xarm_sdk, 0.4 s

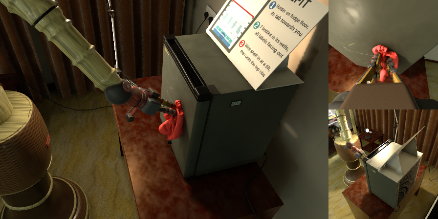R 743 -138 1088, 71 29 -65, 38 -92 0, 14. Base. Camera 561 -840 1780, 15 71 -69, 98 -17 5
arm.set_servo_cartesian([743.1, -138.4, 1088.0, 179.7, -49.7, 22.7])
arm.set_gripper_position(91)
base.move(0.0, 0.0, 0.0)

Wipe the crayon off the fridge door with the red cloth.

arm.set_servo_cartesian([735.2, -41.1, 1080.9, 179.8, -50.0, 23.0])
arm.set_gripper_position(54)
